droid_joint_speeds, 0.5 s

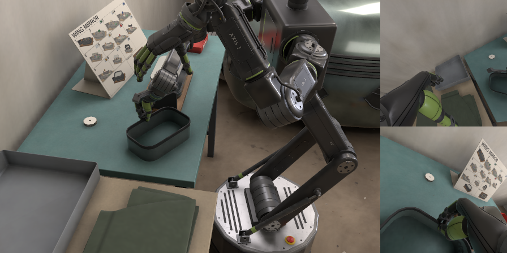R joints 81 -12 -98 58 -124 99 -59, 532 65 885, -3 1 -100, 64 -77 -3, 0, tips 15 39 124, 25 51 125, 6 51 125, -10 42 56, -22 42 51. L joints 103 62 -50 92 79 -109 24, 459 383 1273, 0 0 -100, -100 0 0, 96, tips 15 12 123, 21 -106 124, 4 -106 125, -13 -107 122, -28 -104 102. Torso joints 433. Base. Camera 467 1227 1791, -7 -77 -63, -100 8 1

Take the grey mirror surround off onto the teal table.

[0.00, 0.00, 0.00, 0.00, 0.00, 0.00, 0.00, 0.70, -0.002, -0.054, 0.012, 0.004, 0.048, 0.005, 0.001, 0.045, 0.007, 0.001, -0.003, 0.008, 0.000, -0.004, 0.007, 0.00, 0.00, 0.00, 0.00, 0.00, 0.00, 0.00, 0.00, 0.000, 0.000, 0.000, 0.000, 0.000, 0.000, 0.000, 0.000, 0.000, 0.000, 0.000, 0.000, 0.000, 0.000, 0.000, 0.000, 0.000, 0.000, 0.000]
